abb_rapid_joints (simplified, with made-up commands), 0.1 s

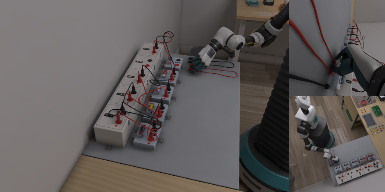R joints 2 25 111 15 -53 -46, 514 -378 832, 47 -53 -71, 75 66 0, 13, tips 14 27 124, 15 67 125, 6 43 74, -10 40 66, -21 39 60. Torso joints 314. Base. Camera 1333 447 1576, -42 -66 -63, -84 55 -2
MoveAbsJ [2.3,25.3,110.8,15.2,-52.8,-45.8], v10, fine, tool0;
g_MoveTo 12.9;
Set_thumb [14.3,27.1,124.2];
Set_index [14.9,66.9,125.4];
Set_middle [6.4,43.2,74.2];
Set_ring [-9.5,39.7,65.7];
Set_little [-21.3,38.9,59.9];
Set_torso [314.3];
Set_base [0.0,0.0,0.0];

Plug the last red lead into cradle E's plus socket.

MoveAbsJ [2.3,25.2,110.5,15.3,-52.8,-45.9], v20, fine, tool0;
g_MoveTo 7.1;
Set_thumb [15.3,31.7,124.7];
Set_index [15.9,61.9,125.4];
Set_middle [6.3,43.2,74.4];
Set_ring [-9.5,39.7,65.4];
Set_little [-21.1,39.1,59.2];
